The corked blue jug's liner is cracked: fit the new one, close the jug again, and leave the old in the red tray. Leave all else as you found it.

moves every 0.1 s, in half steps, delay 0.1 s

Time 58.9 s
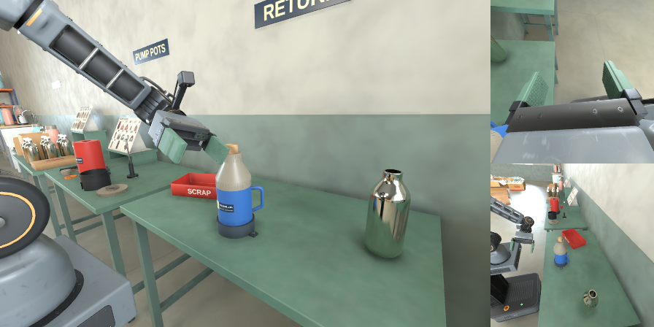C516 R481524347564543437442474423094e406457322

hold
R499498516502494500500
R497496542503486503500
R496494567507476504500
R496494577509470504500
R496492575509466504500
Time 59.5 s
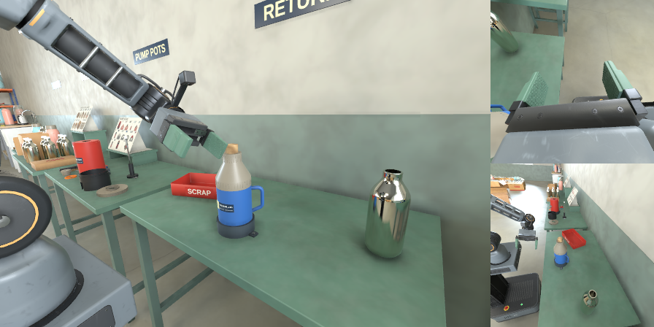C516 R480523360572547450455477414094e406457322

R497492573511464504500
R498494569511464504500
R496494567511466504500
R496494567509466506500
R496494567509464506500
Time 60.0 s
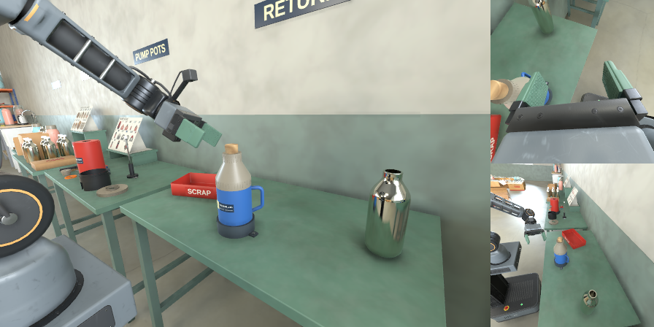C516 R479521378582554479485484402094e406457320

R496494567511464504500
R494492566511466504500
R493492570511466504500
R493494572511464504500
R493492574509466504500
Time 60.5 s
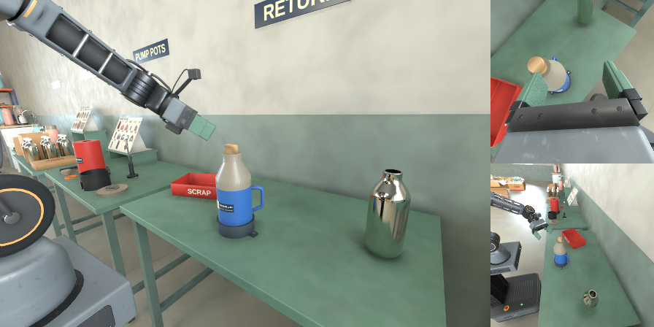C516 R478519397581558511518494402094e406457320

R493492574509470504500
R493494562507476504500
R495496542503484503500
R497496522502492502500
R499498512502496500500
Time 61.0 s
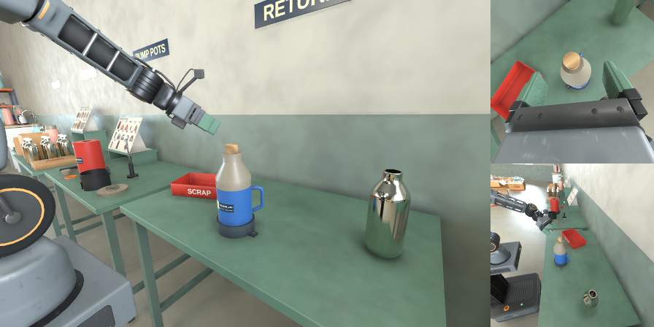C516 R476518411575559529536499407094e407457324

hold
R500500502
hold
R500500500
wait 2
R518514504500500502464
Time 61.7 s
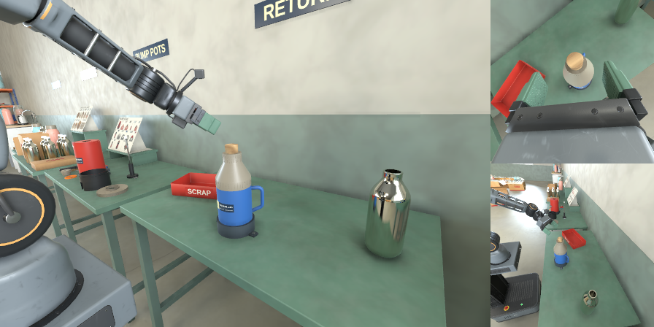C516 R476518411575559530537500407094e407457324

R537528510
R552544517
R553550519
R544546515
R532538511500500500462
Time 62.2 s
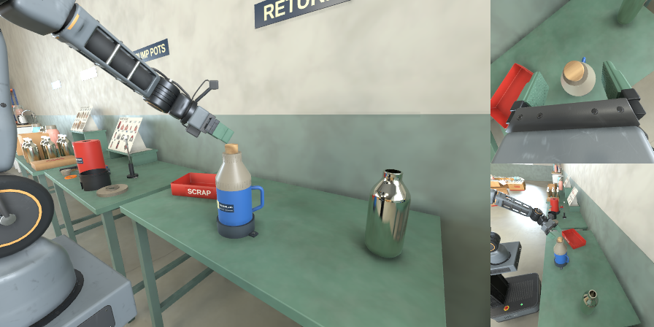C516 R487527415575560529536500407082e414458335

R521526508
R513518507
R505510503
hold
hold
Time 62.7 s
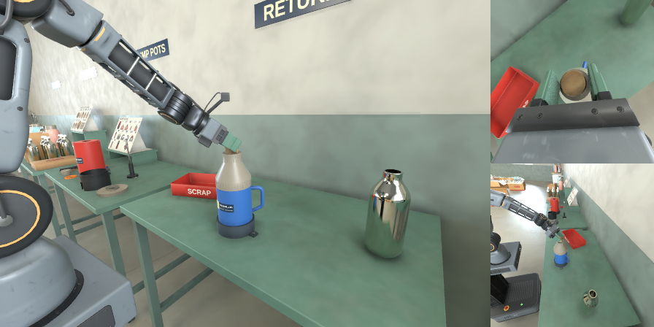C516 R491533417575560529536500407049e417459339

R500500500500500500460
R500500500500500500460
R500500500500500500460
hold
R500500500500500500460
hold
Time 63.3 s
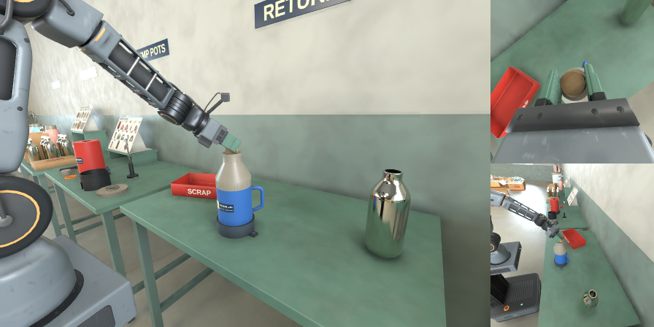C516 R491533416575560529536500407038e417459339

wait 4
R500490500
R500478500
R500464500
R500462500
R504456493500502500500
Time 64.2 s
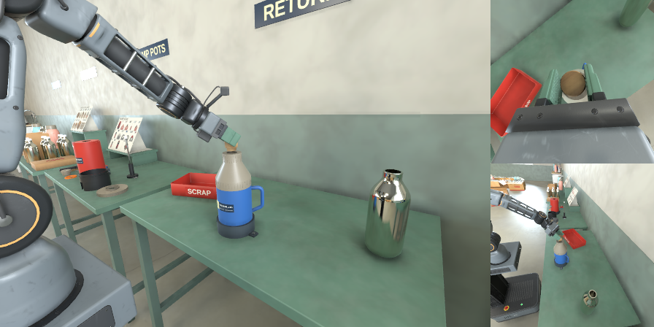C516 R491527416575560529536500407039e415459337

R508452481500504500500
R521470457500506500500
R531492439500508500500
R538522424500512500500
R540542418500514500500
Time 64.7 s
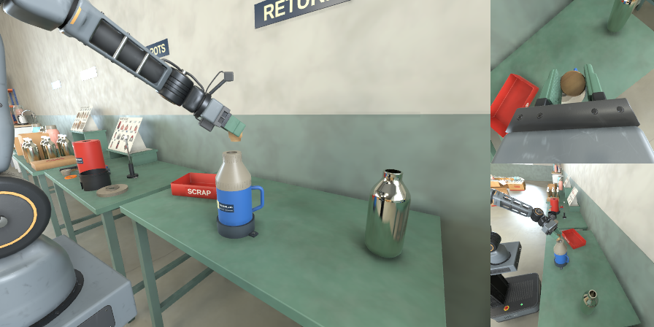C516 R497522404577559524530500405038e412457330

R540558418500516500500
R537566422500516500500
R534574427500516500500
R533578431500518500500
R530582437500518500500
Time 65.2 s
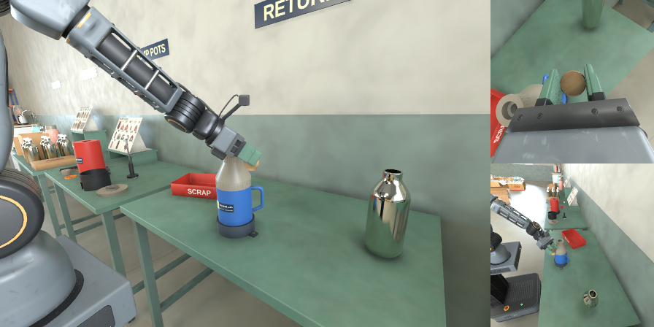C516 R507540384579560513516500401038e417458332

R529586441500518500500
R526588446500518498500
R522592452500518500500
R519594459500516500500
R516598464500514500500
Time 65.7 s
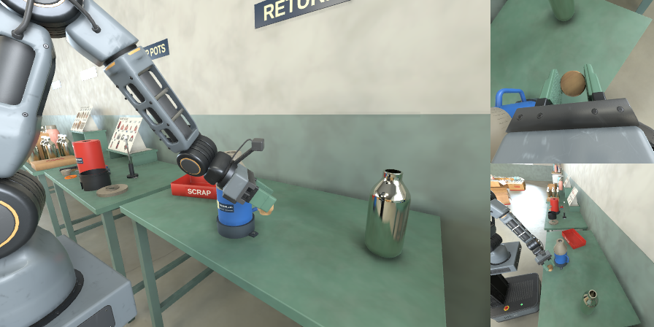C516 R513564370580560500500500400038e434464342

R512600472500514500500
R508598479500514500500
R507586487500510500500
R502570492500506500500
R501552496
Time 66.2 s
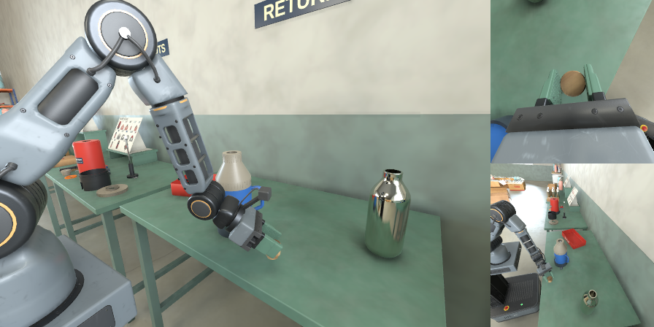C516 R516588364580560492490500401038e452478352

R500538500
R500526500
R498518500
R500510500
hold
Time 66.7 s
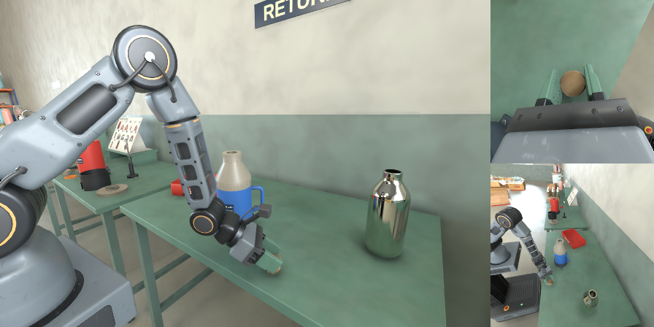C516 R516595364580560492490500401038e456484355

hold
R500500500500500500511
hold
hold
hold
hold
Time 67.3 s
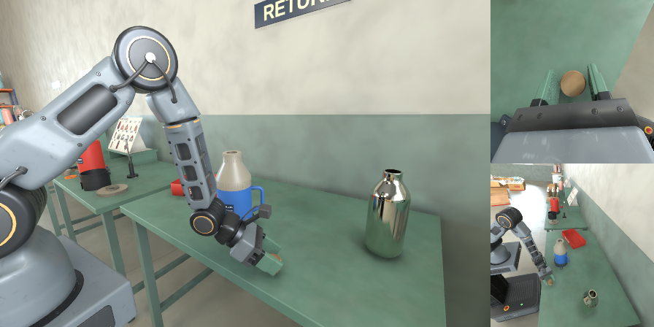C516 R516595364580560492490500401049e456484355

hold
R498496500500500500530
R492476500
R483454503502504498500
R471438504520524492500
R458434503538544486500
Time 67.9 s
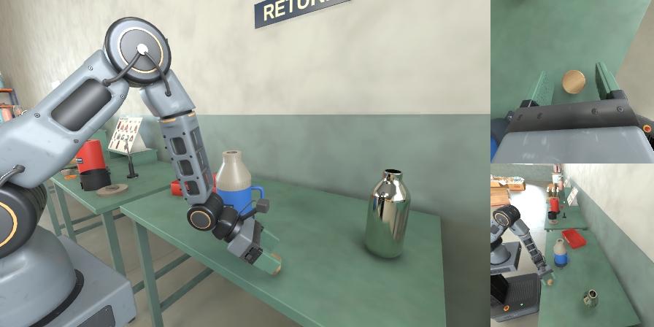C516 R513589364580559490486502401079e449477354

R448432503552560478500
R442436502560568476500
R442442502565570473500
R445446501565570471500
R447450501565568471500
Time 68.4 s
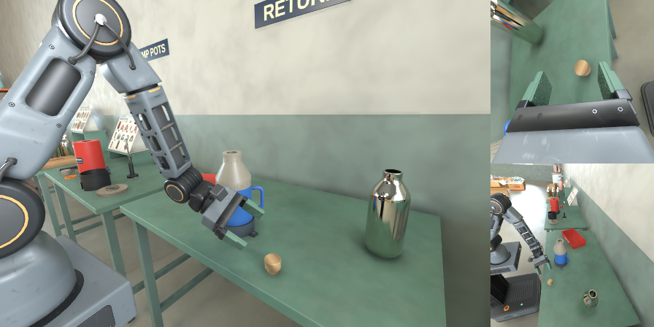C516 R499572365581551472444554437079e433468353

R451454502567568471500
R454458505567568471500
R460460506565568471500
R465460509566570469500
R469462512566570469500
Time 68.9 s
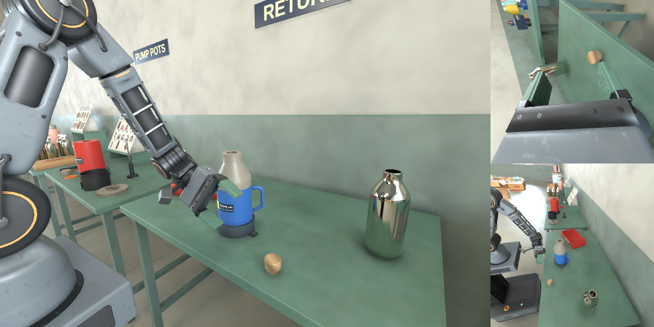C516 R486560367572553455449584519079e423463348

R474464515563570470500
R478466518563570472500
R484466525563572472500
R488468528561574474500
R495468534560574476500
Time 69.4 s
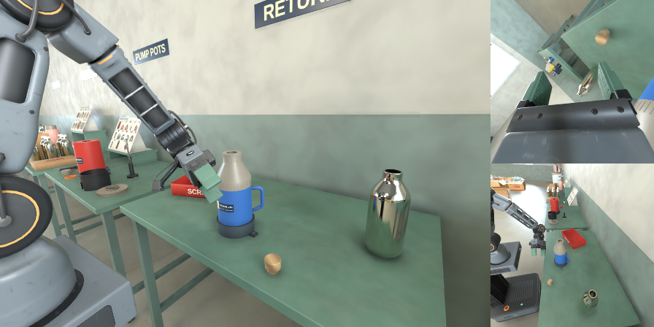C516 R480550372555565448506559580079e420461344

R500468541560576476500
R504468548560580478500
R509468555559582482500
R513466564558584488500
R516466571557586492500
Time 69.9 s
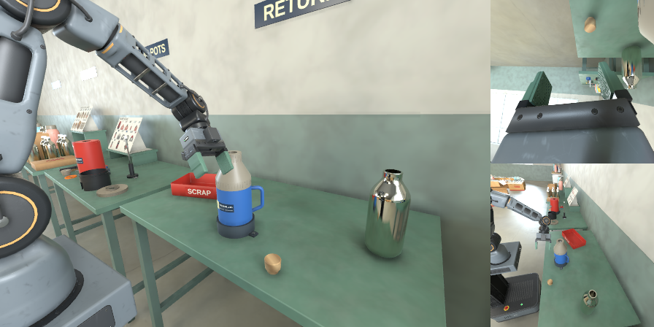C516 R481542384533584457572507569079e422461344

R520464580556588496500
R521464586555588501500
R520470588550584506500
R519478586545578511500
R514500568534560513500
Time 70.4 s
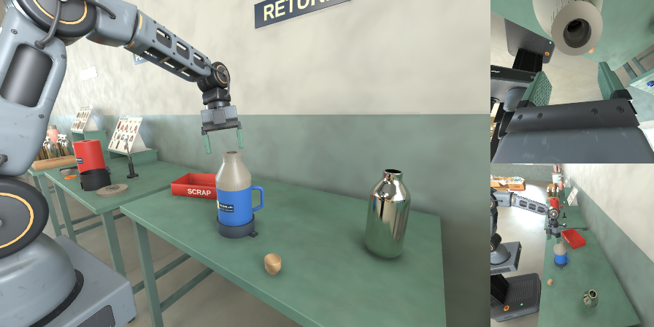C516 R486532406508599486599491493079e430466350

R510522549522540511500
R505540526511520506500
R500546508
R500540500
R500526500500500498500
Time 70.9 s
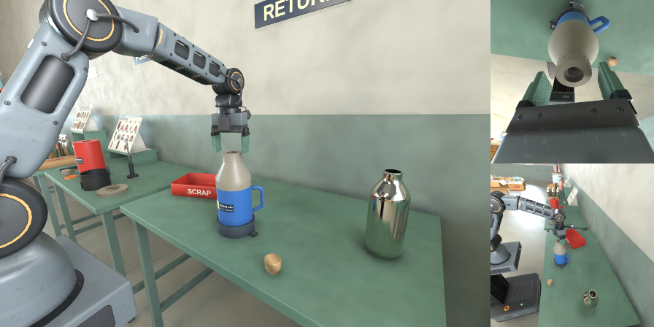C516 R488540415499600500594501467079e434469354

R500514500
R498508498
hold
R500502500
hold
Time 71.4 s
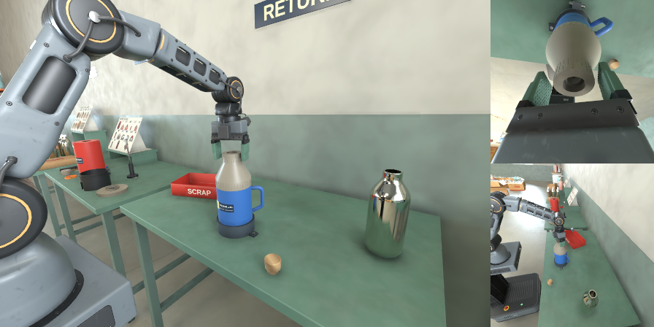C516 R488543415500600500594500467079e434469354

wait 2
R504500501500500500488
R506500499500500500460
R504500499500500500460
R500500500500500500460
hold
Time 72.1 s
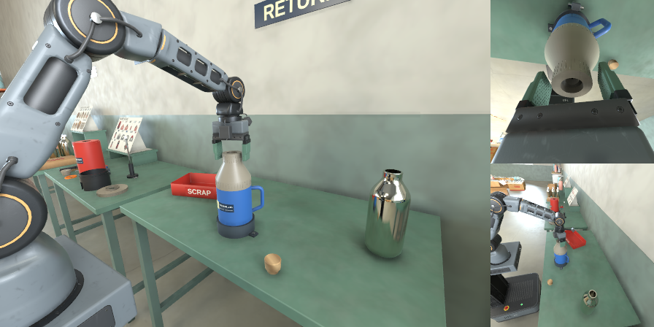C516 R489543415500600500594500467076e435469354

R500500500500500500460
R500500500500500500460
R500500500500500500490
R500500500500500500490
R500500500500498500490
R500500500500484500500
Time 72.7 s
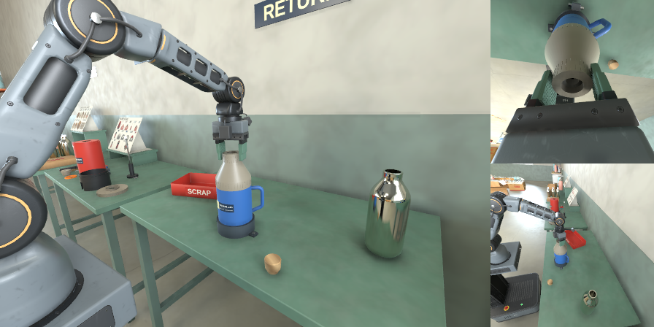C516 R489543415500600500594500467057e435469354

R500500500500466502500
R500500500500444502500
R500500500500424502500
R500500500500406502500
R500500500500394502500
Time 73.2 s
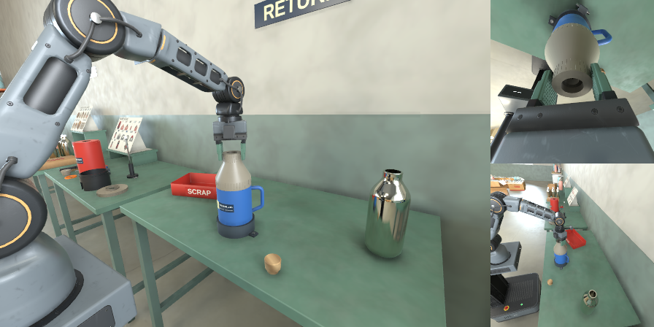C516 R489543415501600500599499512057e435469354

R500500500500390502500
R500500500500390502500
R500500500500390502500
R500500500500390502500
R502500500500390502500
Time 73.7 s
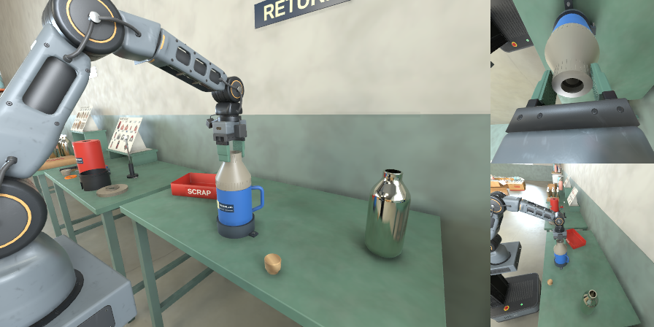C516 R488543415501600500542499591057e434469354

R502500500499390504500
R502500500500390502500
R502500500500390502500
R502500500500390502500
R502500500500390500500
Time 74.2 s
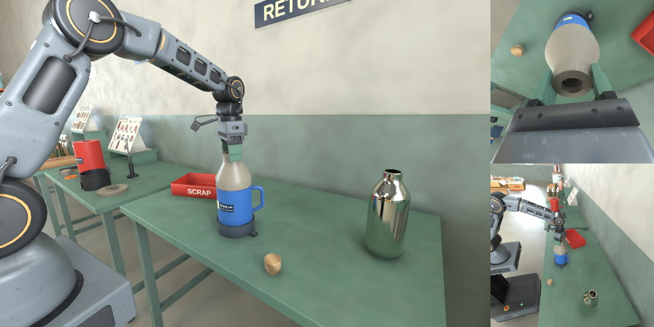C516 R488543415500600500446500584057e435469354

R502500500500390500500
R502500500500390500500
R502500500500390500500
R502500500500390502500
R500500502500390502500
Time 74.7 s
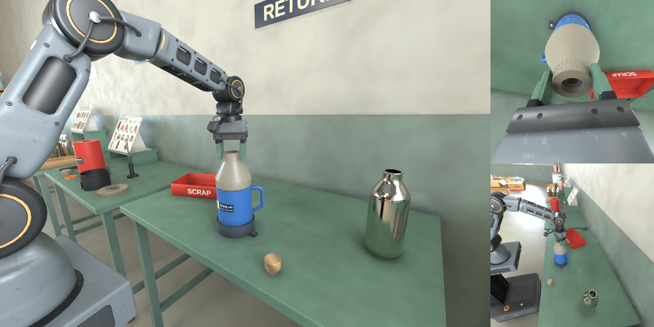C516 R489543415500600500400500498057e435469354

R500500502500390502500
R500500500500388502500
R500500500500388502500
R500500500500390502500
R500500500500390502500
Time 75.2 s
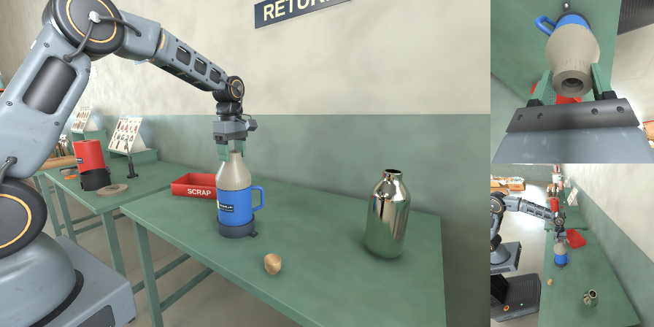C516 R489543415501600500449501414057e434469354

R500500500500390502500
R500500500500392502500
R500500500500406502500
R500500500500428502511
R500500500500460502500
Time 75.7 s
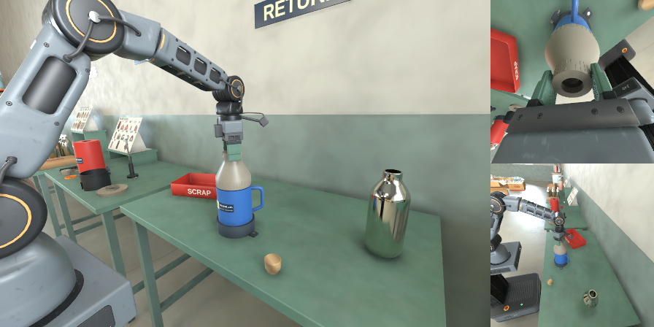C516 R489542415501600501538500408057e434469354

R500500500500486502500
hold
hold
hold
R500500500500506500500
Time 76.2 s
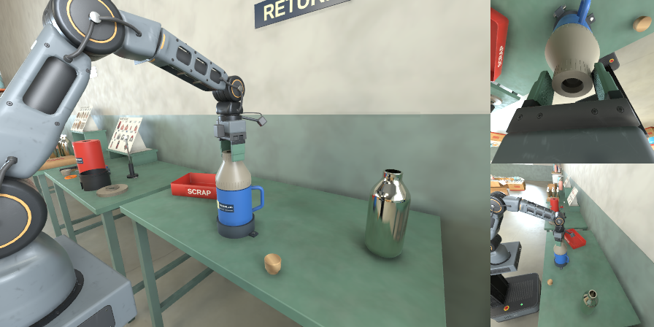C516 R489542415500600500549500413068e435469354

R500500500498544500500
R500500500498584500500
R500500500500604500500
R500500500500608500500
R500500500500608500500
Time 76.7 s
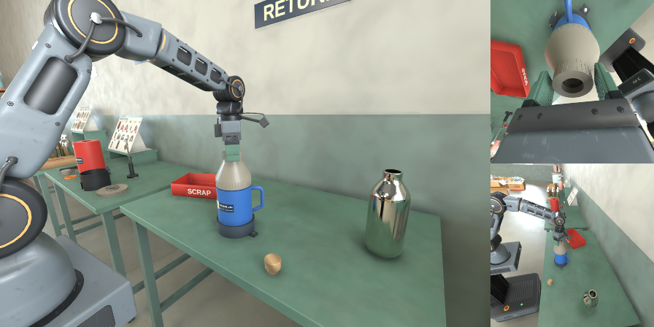C516 R489542415500600500490500400068e435469354

R500500500500608500500
R500500500498608500500
R500500500498608500500
R500500500500608500500
R500500500500608498500
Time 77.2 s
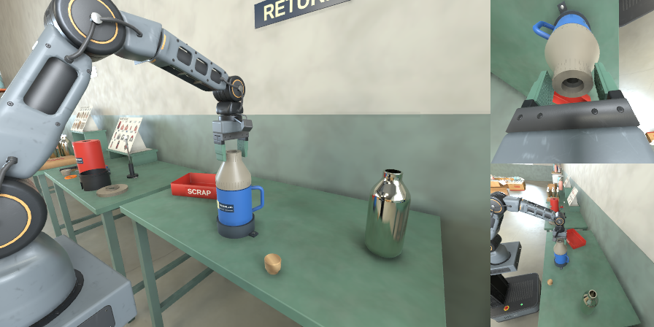C516 R489543415500600500411500454068e435469354

R500500500498608500500
R500500500498608500500
R500500500500608500500
R500500500500608500500
R500500500500608500500
